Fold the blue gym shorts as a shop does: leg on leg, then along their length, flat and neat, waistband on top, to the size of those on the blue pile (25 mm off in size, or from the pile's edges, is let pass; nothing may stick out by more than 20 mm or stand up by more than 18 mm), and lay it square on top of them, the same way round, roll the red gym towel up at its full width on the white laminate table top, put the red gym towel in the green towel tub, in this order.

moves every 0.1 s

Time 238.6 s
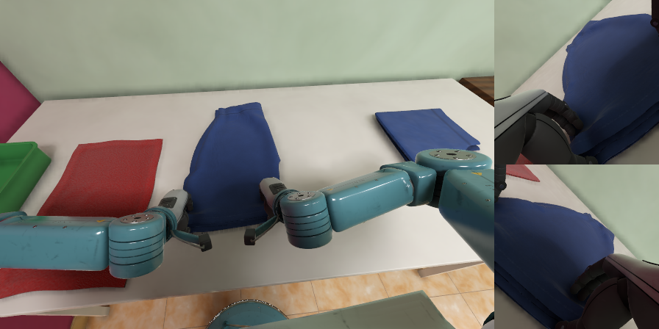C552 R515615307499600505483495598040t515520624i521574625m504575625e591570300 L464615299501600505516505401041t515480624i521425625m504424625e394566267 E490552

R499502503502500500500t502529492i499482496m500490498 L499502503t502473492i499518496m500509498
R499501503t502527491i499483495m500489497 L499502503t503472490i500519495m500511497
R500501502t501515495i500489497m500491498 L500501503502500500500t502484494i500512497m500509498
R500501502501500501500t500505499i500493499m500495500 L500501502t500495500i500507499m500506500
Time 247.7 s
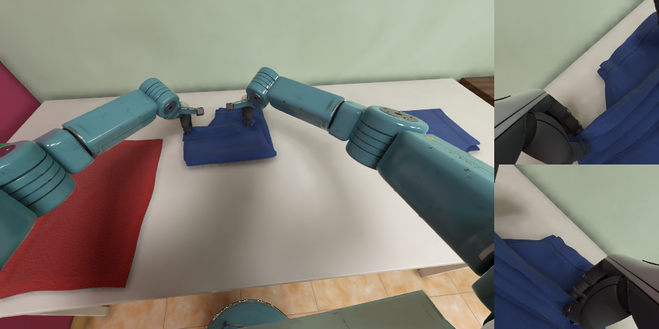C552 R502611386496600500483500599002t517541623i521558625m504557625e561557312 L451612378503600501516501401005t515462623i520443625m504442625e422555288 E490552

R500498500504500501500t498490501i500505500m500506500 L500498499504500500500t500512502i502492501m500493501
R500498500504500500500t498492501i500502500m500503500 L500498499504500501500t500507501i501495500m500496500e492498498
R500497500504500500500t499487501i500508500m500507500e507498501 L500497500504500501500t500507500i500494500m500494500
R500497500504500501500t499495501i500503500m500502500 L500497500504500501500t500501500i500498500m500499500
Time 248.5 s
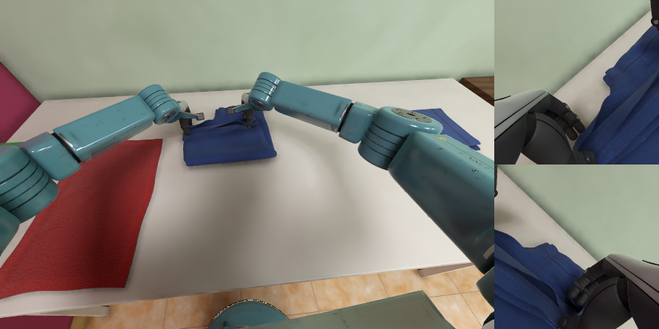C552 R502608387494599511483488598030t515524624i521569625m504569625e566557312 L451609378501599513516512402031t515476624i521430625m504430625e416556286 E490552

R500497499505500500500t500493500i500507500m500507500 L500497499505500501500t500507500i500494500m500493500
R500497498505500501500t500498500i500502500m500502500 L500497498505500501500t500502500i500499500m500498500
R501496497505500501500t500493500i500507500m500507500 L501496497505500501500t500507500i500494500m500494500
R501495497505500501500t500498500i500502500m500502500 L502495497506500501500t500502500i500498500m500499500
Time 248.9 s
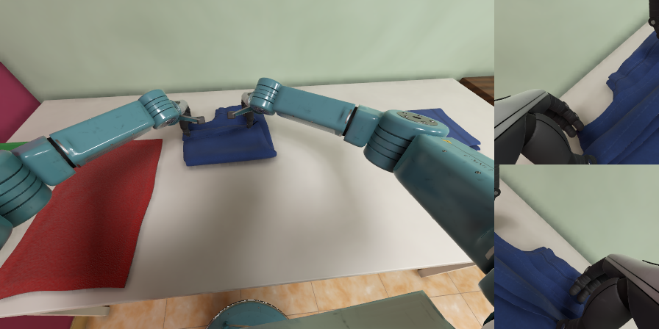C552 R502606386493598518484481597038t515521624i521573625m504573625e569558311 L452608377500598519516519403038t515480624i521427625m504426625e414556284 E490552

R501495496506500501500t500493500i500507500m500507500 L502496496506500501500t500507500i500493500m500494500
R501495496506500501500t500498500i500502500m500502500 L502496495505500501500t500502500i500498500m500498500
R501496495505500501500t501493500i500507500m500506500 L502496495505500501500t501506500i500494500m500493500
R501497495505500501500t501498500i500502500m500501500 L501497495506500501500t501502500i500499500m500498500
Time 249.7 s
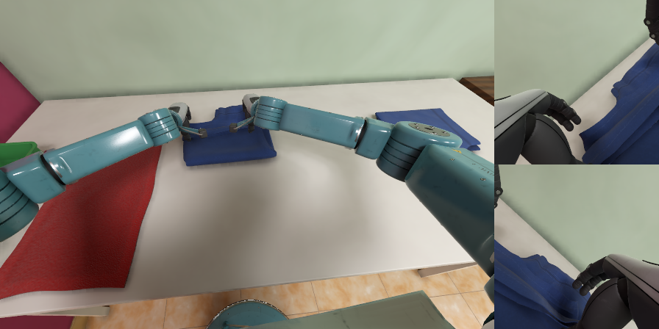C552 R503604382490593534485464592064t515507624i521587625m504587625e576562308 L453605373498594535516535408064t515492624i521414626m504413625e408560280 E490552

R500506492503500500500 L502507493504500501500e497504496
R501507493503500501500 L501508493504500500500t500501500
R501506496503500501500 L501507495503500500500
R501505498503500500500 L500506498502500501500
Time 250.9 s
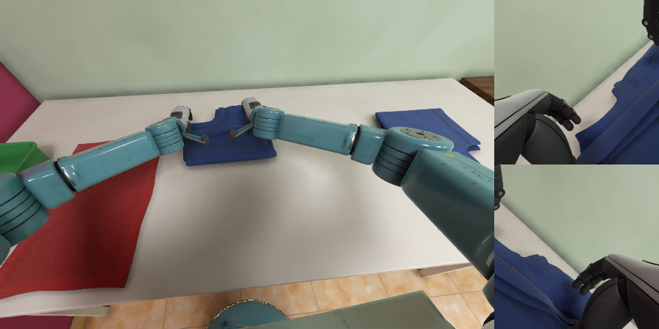C552 R502608386490591541485458590065t515507624i521587625m504587625e574565308 L452609377496591542515542411066t515494624i521413625m504413625e410563280 E490552

R499499511 L498499510
R498499511 L498499510
R498500510 L498500510
R498500510 L498500511
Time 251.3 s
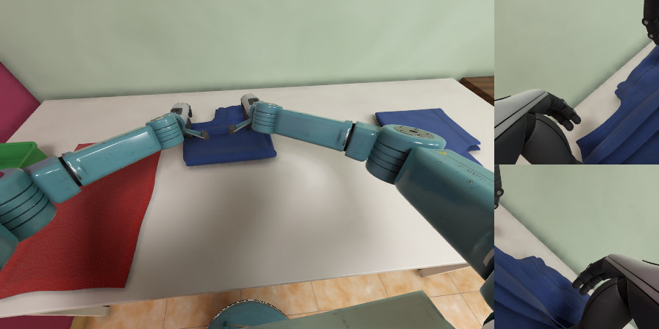C552 R501608390490591541485458590065t515507624i521587625m504587625e571564308 L452609381496591542515542411066t515494624i521413625m504413625e413563281 E490552

R498500510 L499500510
R498500510 L499500510
R499500509 L498500510
R499500509 L499500510
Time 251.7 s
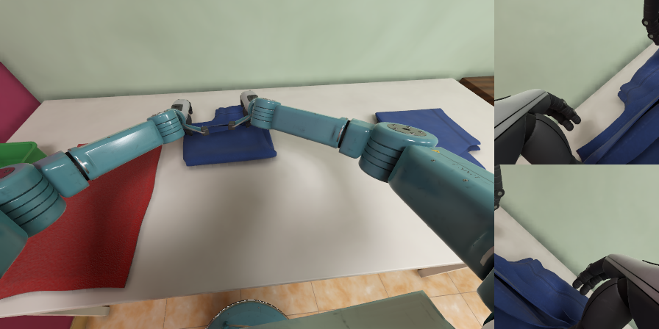C552 R501608394490591541485458590065t515507624i521587625m504587625e568563309 L451609386496591542515542411066t515494624i521413625m504413625e416562283 E490552

R499501510 L498500509
R498501510 L498500509
R498501509 L498501509
R499501508 L499501509
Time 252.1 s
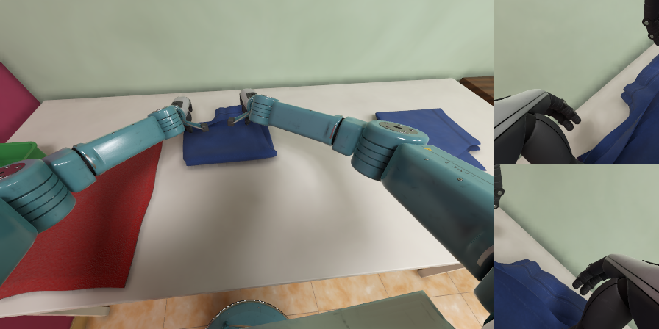C552 R500608398490591541485458590066t515506624i521587625m504587625e564563310 L450609389496591542515542411066t515494624i521413625m504413625e419562285 E490552

R499501507 L499501507
R499501505 L499501505
R499502504 L499501503
R500502503 L500501502
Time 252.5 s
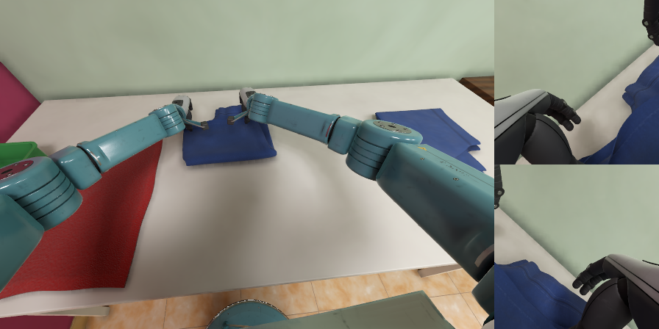C552 R500608400490591541485458590066t515506624i521587625m504587625e561562310 L450610391496591542515542411066t515494624i521413625m504413625e422561286 E490552

R500502502 L500501502
R500503501 L499502502
R500504501 L499502501
R500504501 L500503501
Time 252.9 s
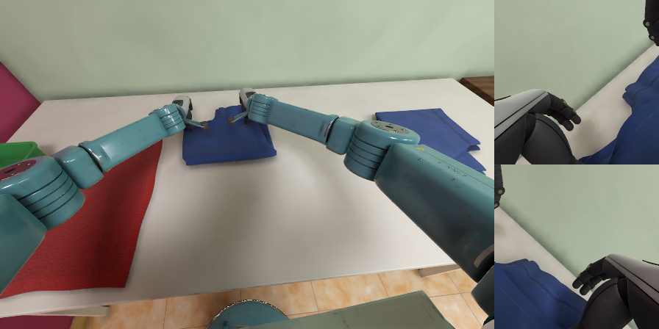C552 R499609401490591541485458590066t515506624i521587625m504587625e561563310 L450610392496591542515542411066t515494624i521413625m504413625e423561286 E490552

hold
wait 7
L499501501
L499500502501500500500
L498499504502500500500t501500500
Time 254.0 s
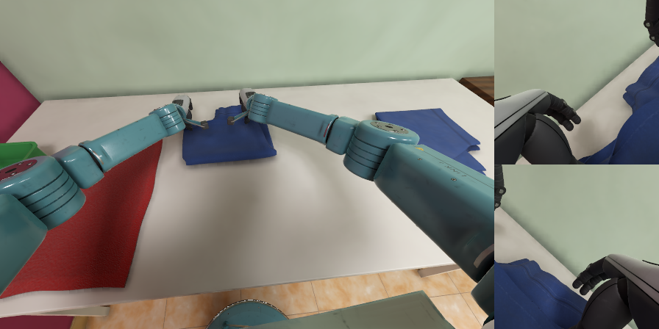C552 R499609401490591540485458590066t515506624i521587625m504587625e560563310 L450610393496590543515543411066t515494624i521413625m504413625e423561286 E490552

L498500504
L499500505
L499500506
L498500506
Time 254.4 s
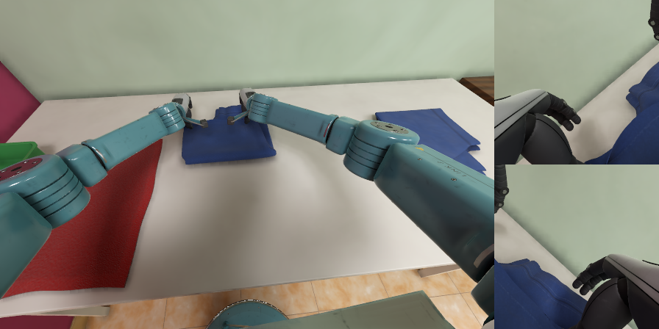C552 R499609401490591540485458590066t515506624i521587625m504587625e560563310 L449610395496590543515543411066t516494624i521413625m504413625e425561287 E490552

L498501506t499500500
L498501506
L499501505t499499500
L498501504
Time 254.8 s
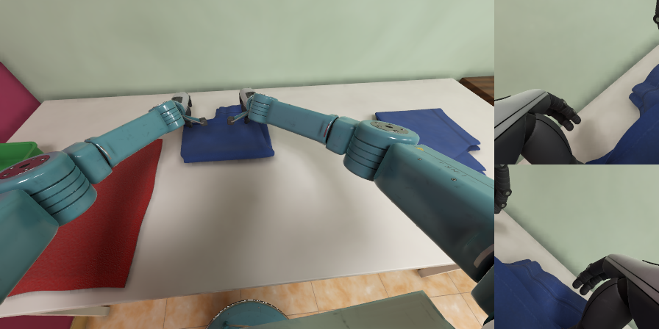C552 R499609401490591540485458590065t515507624i521587625m504587625e560563310 L448610397496590543515543411066t515494624i521413625m504413625e428561288 E490552

L498502503
L499503503
L499504502
hold
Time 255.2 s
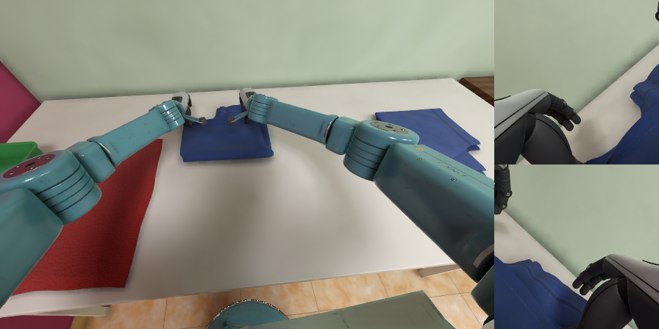C552 R499609401490591540485458590065t515507624i521587625m504587625e560563310 L448610397496590543515543411066t515494624i521413625m504413625e429560288 E490552

Rt500499500 L499503501t499499500
hold
hold
Rt501498500
Lt499500500
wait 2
R500497500t500499500i500499500m500499500 L499497500
R500491499t500501500i500498500m500498500 L499491499500499500500t499498500i500502500m500502500e491493501
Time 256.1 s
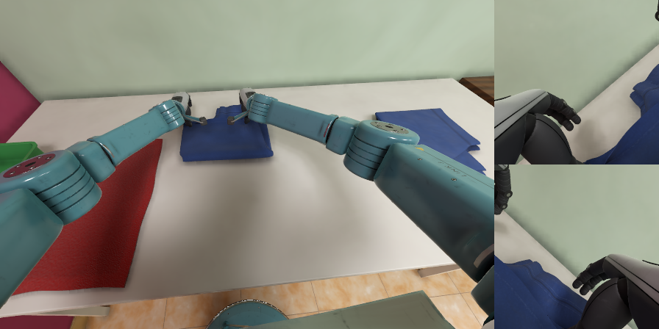C552 R499609401490591540485458590065t515507624i521587625m504587625e561562310 L448610397496590543515543411065t515493624i521413625m504413625e429560288 E490552

R500483497500500500500t500505500i500497500e510490504 L500483496499499500500t500495500i500503500e485489500
R501477494499500500500t500502500m500498500 L502477493498500500500t500498500i500502500m500502500e482488499
R503478491497500500500t500505500i500497500m500498500 L502479488497500499500t501496500i500503500m500502500e480489497
R504483487496500500500t500510500i500493500m500496500 L502483484495500499500t501490500i500507500m500504500
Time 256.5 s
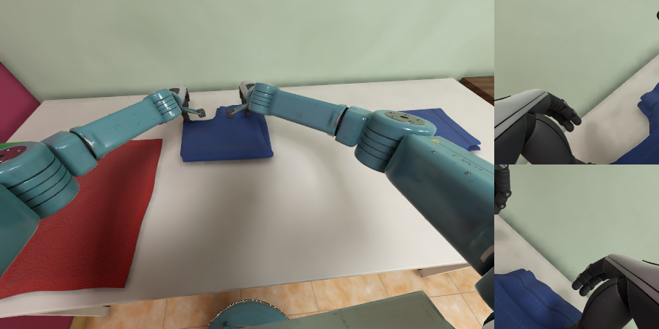C552 R500601398490592539485460590059t516510624i521584625m504585625e565558311 L449602394496591541516541410059t515490624i521416625m504415625e422556288 E490552

R506487483495500499500t500502500i500499500m500499500 L503487478494500499500t500499500i500501500m500501500
R508489478494499499500t500506500i500496500m500497500 L504487473494501498500t500494500i500504500m500503500
R510491473493499500500t500497500i500501500m500499500 L504489469493501498500t500503500i500499500
R512492471493500500500t500499500i500499500m500497500 L504491467493500498500t500501500i500501500m500503500
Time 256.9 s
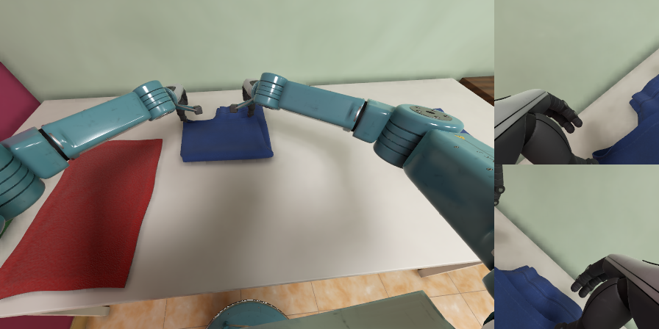C552 R503596389490594531484468593050t516516624i521580625m504582625e574556311 L450596383499594533516533407050t515484624i521420626m504418625e412553285 E490552

R513494469493500499500 L505493465493500498500
R513496469493500499500i500499500m500498500 L505496464493500498500m500501500e481494491
R513498470493500499500t500504500i500497500 L505498465493500499500t500499500i500501500m500501500
R513500471493500499500t500501500i500498500m500498500e520495495 L505499467493500499500i500502500m500502500
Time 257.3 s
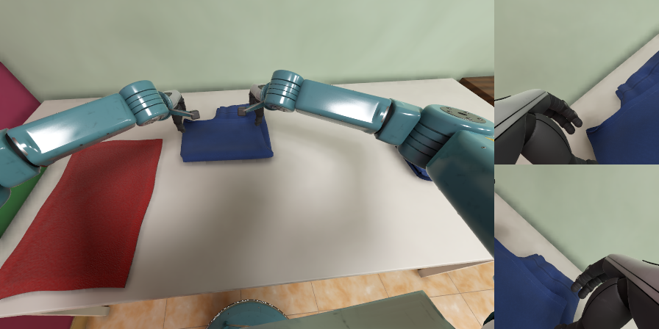C552 R509594376491597522484477596050t515515624i521579625m504580625e584555309 L452594368501597524517524404051t515486624i521420626m504420626e404551280 E490552

R513501472493500500500t500504500i500497500e519494495 L506500469494500498500t500496500i500503500
R514502472494500500500t500501500i500499500m500498500 L506502470494500498500t500498500i500502500m500502500
R514504472494500500500 L506504470494500498500t500496500i500503500m500502500
R514505473494500499500 L506505470494500498500t500499500i500501500
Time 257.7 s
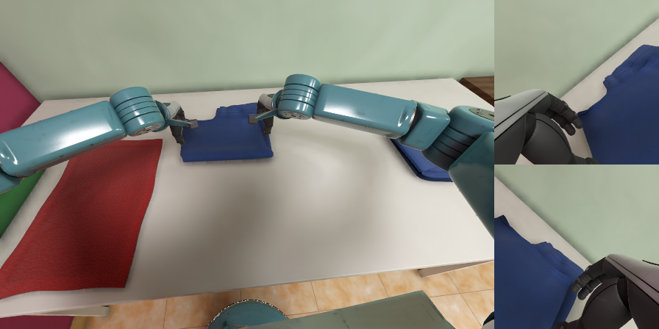C552 R514595365491599515484484597045t516517624i521577625m504578625e592554306 L454595356503599517517516403046t515483624i521423626m504422625e399551277 E490552

R513506475494500499500m500499500 L506506472495501499500
R512506478495499500500i500499500 L505506477496501499500
R509505483496499500500 L504506483497500499500e496499497
R507504489 L503504488497500499500
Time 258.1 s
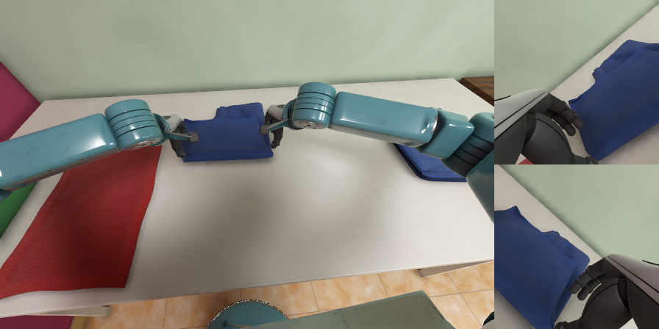C552 R520597353492599507483492598044t516517624i521576625m504577625e598554303 L457597344505599510517509402044t515482624i521424626m504423625e396552275 E490552

R503503494 L502502493498500500500
L501501498
R500500500
hold
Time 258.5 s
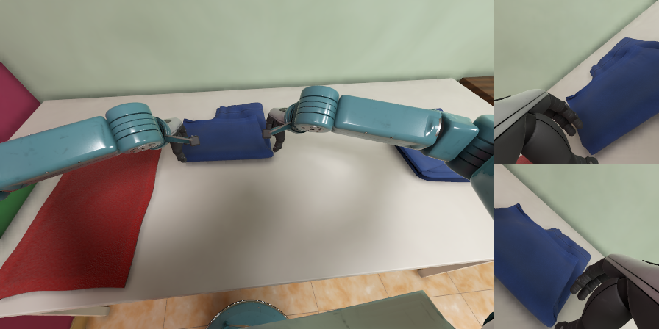C552 R521598352492599506483493598044t516517624i521576625m504577625e599554302 L458598342505599508517507402044t515482624i521424626m504423625e396552275 E490552

hold
R497501500500501500500 L501501502
R493503500501502500500t500501500i500499500 L503503505501501500500i500501500m500501500
R489506500502503499500m500499500 L505506507502503501500
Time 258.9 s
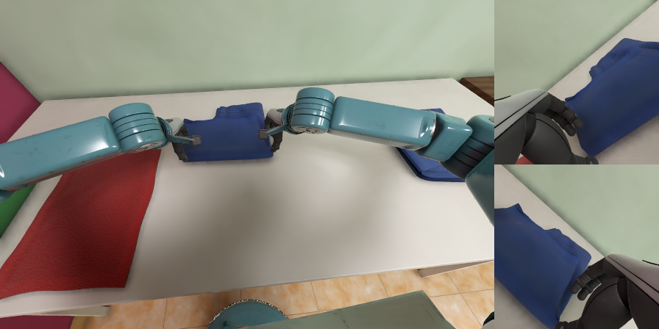C552 R519599352492599507485492599044t516517624i521576625m504576625e598555303 L458599343505599509516508402044t515482624i521424626m504424625e397553275 E490552

R486508500503503499500m499500500 L506508509503504501500
R484510499503504499500t500504500i500497500m500498500 L507509510503504502500t500499500i500501500m500501500
R484511499503505499500t499500500i500499500m499500500 L507510510503504502500
R487511500504505499500t500504500i500497500m500498500e483507505 L506511508503504502500t500496499i500503499m500502499
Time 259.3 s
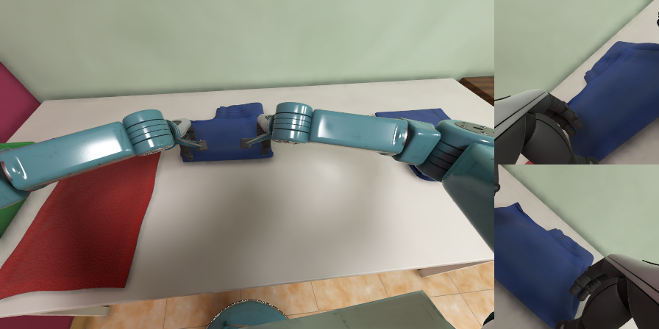C552 R512603352494599512491488599040t515519624i521574625m504575625e591559305 L461603348503599513510513401042t515482624i521425626m504425625e400555277 E490552

R490511500504504499500t499500500i500501500m500499500e486505504 L504512505503504501500t500499500i500501500m500501500
R494511501i500501500 L503511503503503501500
R497512501501501500500t500499500 L502511502
R498511500 L501511501500500500500
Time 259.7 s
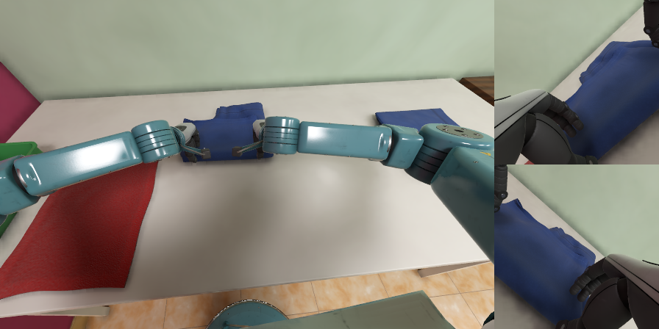C552 R510608352495599515494484599040t515520625i521574625m504574625e587561306 L462608349502599516506516401040t515481624i521426626m504426625e401557277 E490552

R498511500 L500511501
R498510501 L500510501
R499509501 L501509500
R500507500 L500507500
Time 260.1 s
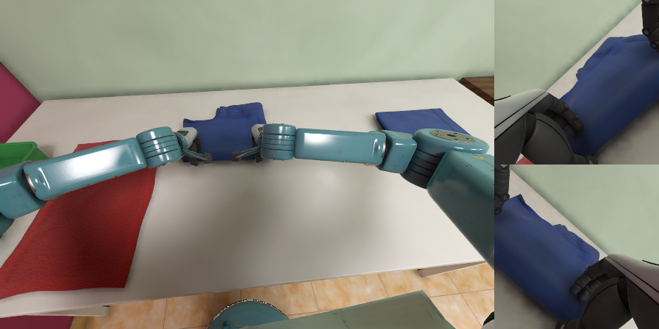C552 R510612352495599515494484599040t515520625i521574625m504574625e586563305 L462612349503599516506515401040t515481624i521426626m504426625e402560276 E490552

R500505500 L500505500
hold
R500501500
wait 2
L500501501
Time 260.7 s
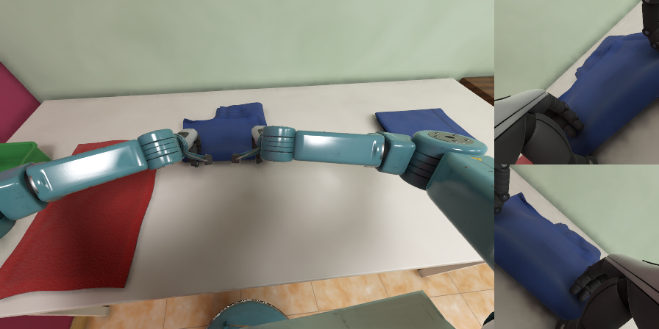C552 R510613352495599515494484599040t515520625i521574625m504574625e585564305 L462613349503599516506516401040t515481624i521426626m504426625e402560276 E490552

R500502500 L500502501
R500503500 L500503500
R500503500 L500503500
R500503501 L500504501
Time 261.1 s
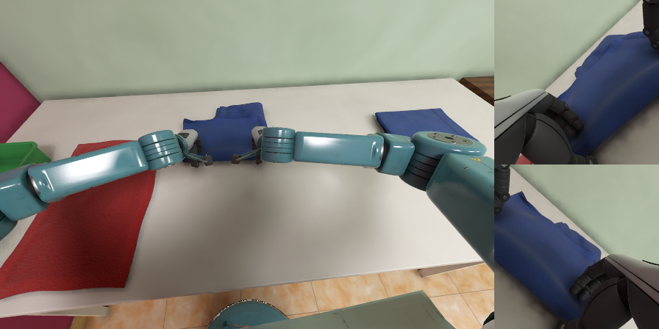C552 R510613352495599515494484599040t515520625i521574625m504574625e585564305 L462613349503599516506516401040t515481624i521426626m504426625e402561276 E490552

R500503501 L500504501
R500503501 L500504500
R500503500 L500504500
Lm500499500
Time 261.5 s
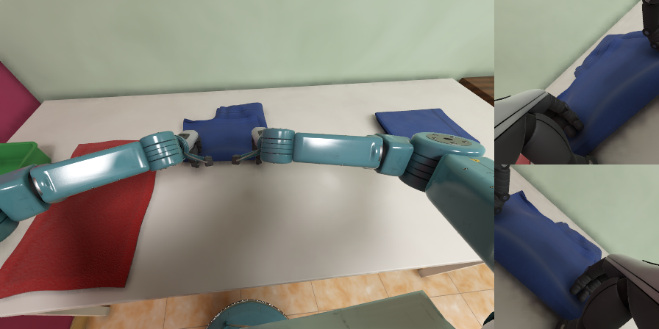C552 R510614353495599516494484599039t515520624i521574625m504574625e585565305 L463614350503599516506516401040t515481624i521426626m504426625e402561276 E490552

hold
R500503501
Rt500499500 Li500499500
Rm501501501
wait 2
Rt500502500i500499500m500499500 L500504501t500498500i500502500
R500503501501500500500t501507499i500495499m500498499 L499503502501500500500t501492499i500506499m500502500
R500502502t501515497i500490498m500495498 L499503503502500500500t501484497i500511498m500505499
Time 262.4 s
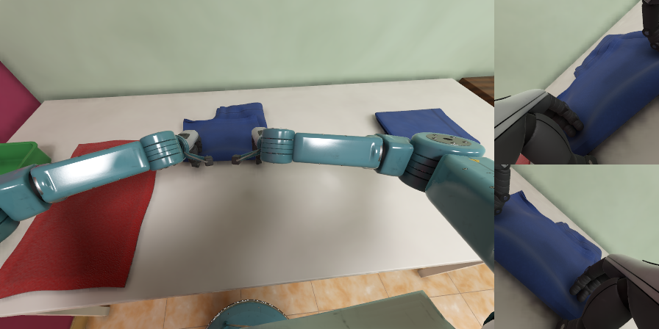C552 R510614353495599516494484598037t515521624i521573625m505573625e585565305 L463614350503599516506516401037t515479624i521427625m504426625e402561276 E490552

R500502503501500500500t502524494i499485496m500492498 L499503503502500500500t502474493i499517496m500509498
R500501502502500500500t501520495i499486497m500492499 L500501502502500500500t502478493i499516496m500508498
R500501502502501500500t502522492i499484495m500491498 L500502501t501484495i499513497m500507499
R500502502502501500500t502518493i500485496m500491498 L499502502502500501500t500490497i500511497m500506499
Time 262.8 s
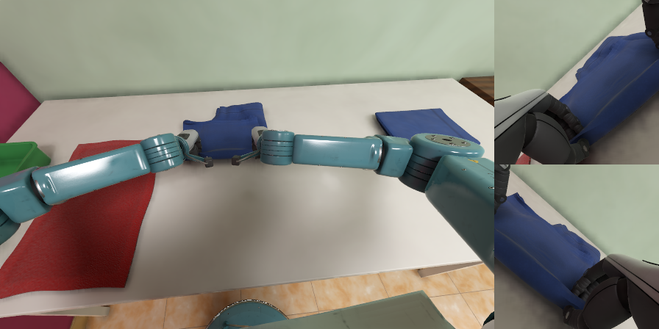C552 R509614354495598519494481598008t516540621i520561623m505565623e585565305 L463614351503598519506519402007t517459620i520438623m504435623e403562276 E490552

R500503502t501513495i500488497 L499502503t500493498i500510497
R500503502501500500500 L499502503502499500500t500492497i500510497m500505499
R500502503502500500500t501511496i500490497m500495499 L499502503502499500500t500494499i500508498m500503500
Rt502512496i500489497m500494500 L499502502502500500500t500490497i500511497m500505500
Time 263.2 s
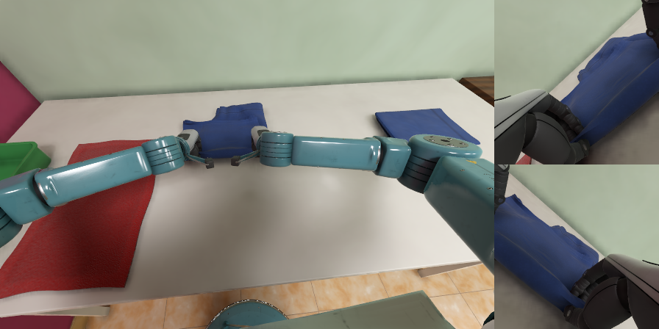C552 R509614355495598521494479598006t516540621i521560624m505562623e585566304 L462614352502598522507522403006t517459620i521439624m504438623e403563276 E490552

R501503502502500499500t502511496i500490497 L499502503m500505499
R501503503t502518493i499486495m500493498 L499503503501500500500t501484494i499515495m500507498
R501503503501500500500m500493497 L500503503502499500500t501485494
R501502503502500500500t503522490i499483493m500491496 L499502503502499500500t501480491i499518493m500508497
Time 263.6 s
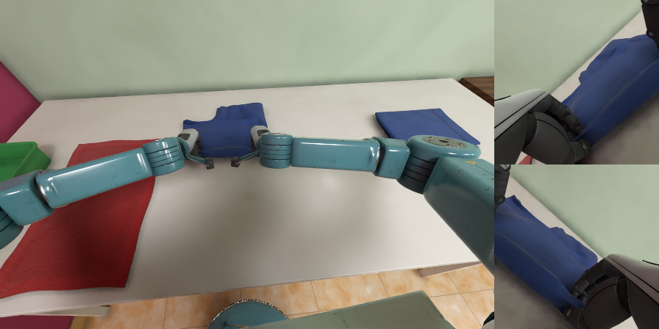C552 R509614356495597524494476597005t515540621i521559624m505560624e585566304 L462614353502597525507525403004t517459621i521440625m504440624e403564275 E490552

R501503503502501500500t503523490i499482493 L499502503t501479490i499519492m501509497
Rt503524489 L499503503501500501500t502478490i499520492
Ri498482493m500491497 Lm501509497
R501503501500500500500i498481492m500490496 Lt502477489i501521491
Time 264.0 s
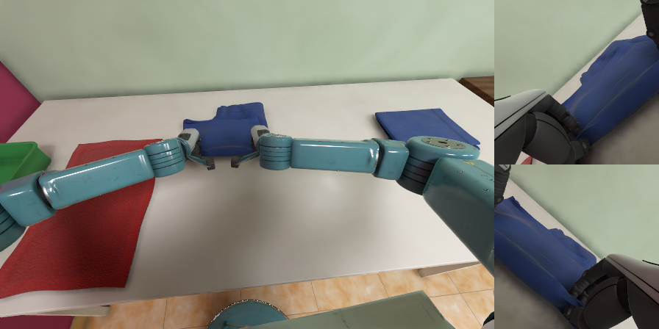C552 R509614357495596526495474596004t515540622i521559624m504560624e585567304 L463614354502596527506527404002t517458621i518440625m505442624e403564276 E490552

Rt504524488 Lm500509496
Rt504525488i500480492 L498503501
Rm501490496
Lt502476488
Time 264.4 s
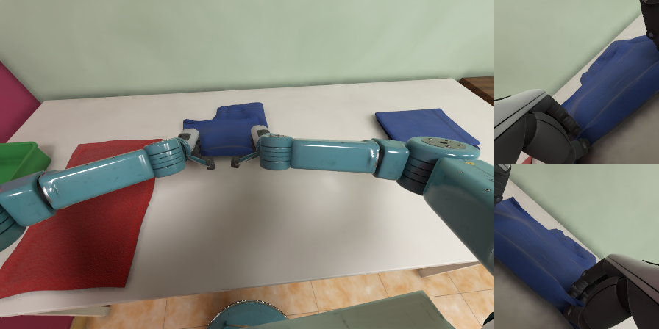C552 R509614357495596526495473596004t515540622i523558625m504559625e585567304 L463614354502596527506527404002t517458621i516441624m504442624e403564276 E490552

Rm500489496
R501504501t504526488 Li503521491
hold
Ri497480491
R501504501m501488495
Rt503527487
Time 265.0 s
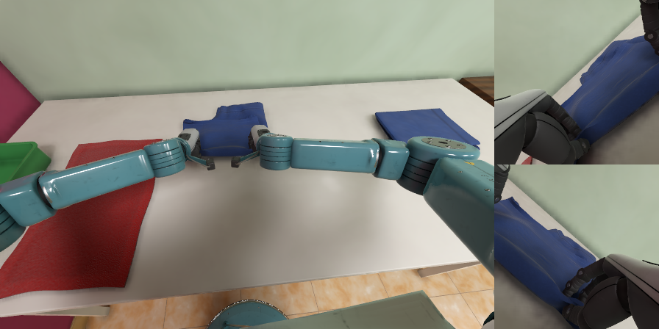C552 R509614357495596526495473596002t517540623i530554624m505559625e585567304 L463614354502596527506527404001t517458621i516441624m504443624e403564276 E490552

Ri490484493
Ri490485493
R501503501i493482492 L498501501
R501499501498500499500i498479490m500488495 L498498501498499500500
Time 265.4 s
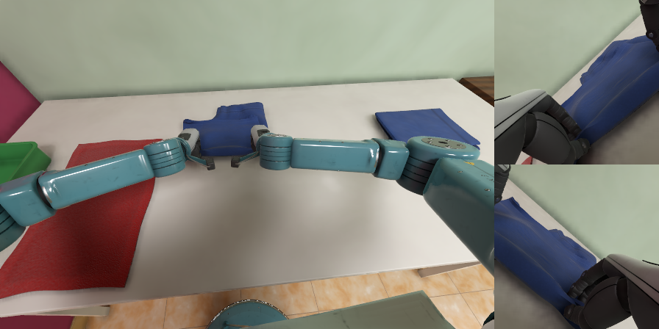C552 R509614357495596526495474596003t515541622i524557625m505559625e585567304 L463614354502596527506526404001t517458621i516441624m504443624e403564276 E490552

R501495501497500499500 L498493502497499500500
R501489501497500500500i495480491 L498488502497500500500
R501484502497500500500t504528487 L499483501497500499500
R501481502497499499500m501488495 L499480501497500499500
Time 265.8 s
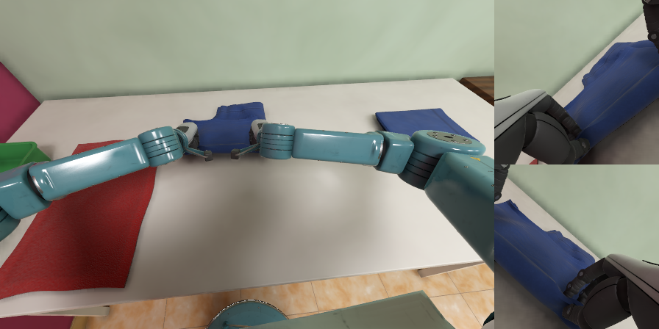C552 R509609357495598521494478597002t516539623i528554624m504558625e585564305 L462608354503597522506522403001t517458622i516441624m504443624e403561276 E490552

R500479502498499499500t503529486m501487495 L499478502498500500500
R500479502t503530485m500487494 L499478503
R500479503e500487505 L499478503e499486505
R500479504 L499478504
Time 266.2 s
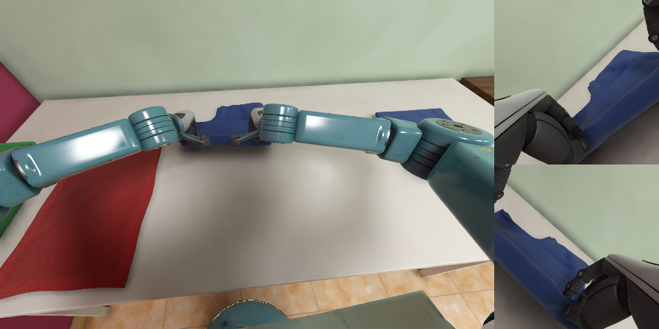C552 R509599358496598520494479598002t517539623i529554624m504558626e585559307 L462599355502598521506521402001t517458622i516441624m504443624e402556278 E490552

R500478505 L499478505
R500478505t503531485i491483492 L499479506
R500480506 L499480506
R500482506i493481491 L499482506
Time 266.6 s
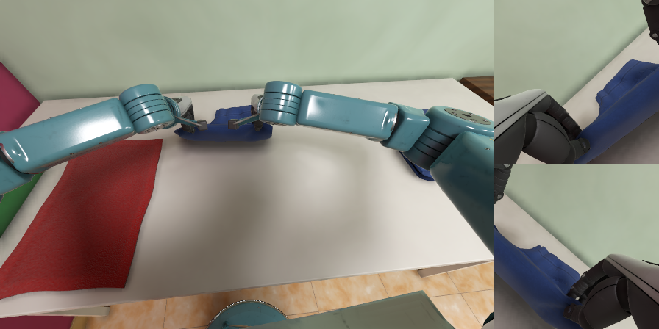C552 R509591360496598520493479598001t514540623i521557625m503557625e584555309 L462591357503598521506521402001t517458622i516441624m504443624e402551280 E490552

R500486505i498478490 L499485505
R500489504 L498489504
R500493503 L498494502
Rm502488495
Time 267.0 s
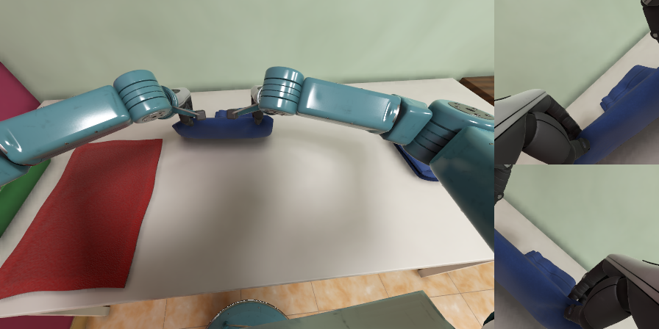C552 R509587362496598520493480598001t514540623i520556625m503557625e584553309 L462586359503598521506521402001t517458622i516441624m504443624e403549280 E490552

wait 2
Rt505531485
Rm500488494
Ri500478490
hold
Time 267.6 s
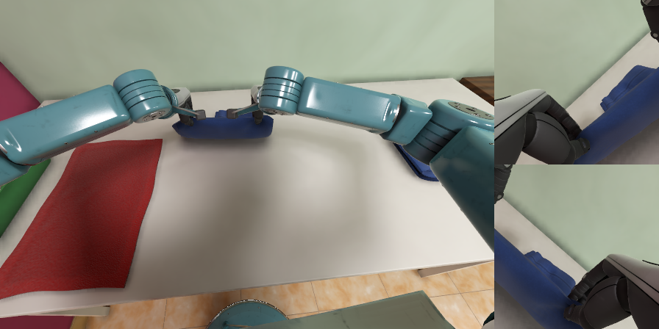C552 R509587362496598520493480598001t514540624i520556625m503556626e584553310 L462586359503598521506521402001t517458622i516441624m504443624e403549280 E490552

Ri500477489
Rm502487494
hold
Rt505532484
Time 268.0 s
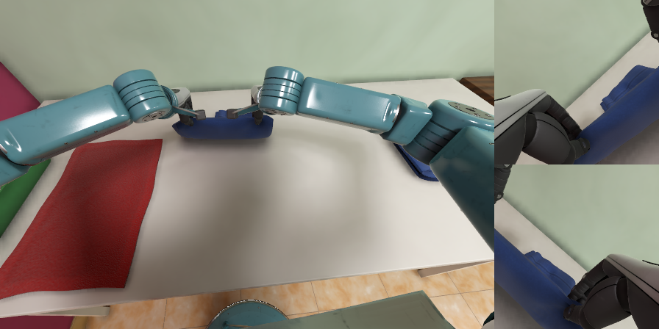C552 R509587362496598520493480598002t514539624i520556625m505556626e584553309 L462586359503598521506521402001t517458622i516441624m504443624e403549280 E490552

hold
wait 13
R500497501499500500500 L500497501499499500500
R500493502 L500492503498499500500
R500488503498500500500 L500487504497500500500
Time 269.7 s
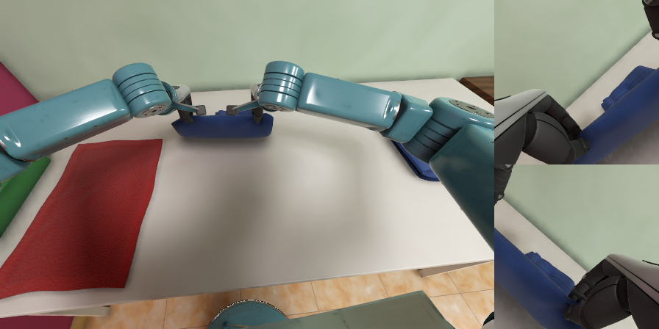C552 R508585362496598519493481598001t514539624i520556625m505556626e583552310 L462584359502598519507519402001t517458622i516441624m504443624e404548281 E490552

R499483504497501500500 L500484505497500500500
R499479505496501500500e495485504 L501480505496500500500e505484506
R499477504496500500500e495483504 L500477505496500500500e506482506
R499476504 L500475504e504484504
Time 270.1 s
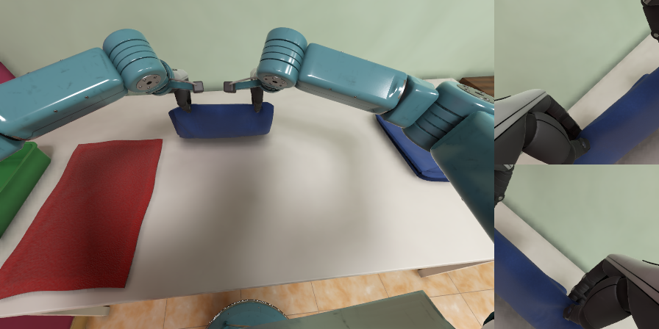C552 R508576364496599514494486599001t514539624i520556625m505556626e581547312 L462576361502599514506514401001t517458622i516441624m504443624e406542283 E490552

R499476503 L500476504
R500476503 L500476504
R500475503 L500475503
R500475503 L500475502
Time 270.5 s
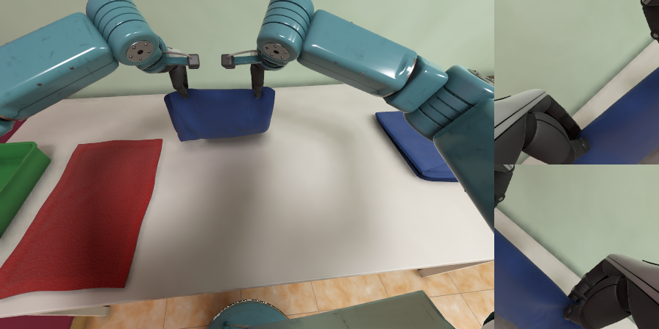C552 R508566365496599514494486599001t515539624i520556625m505556626e580542313 L462566363502599514506514401001t517458622i516441624m504443624e407537285 E490552

R499476503 L499475502
R500476502 L500476502
R500476502 L500475503
R500475502i500477489 L500476502
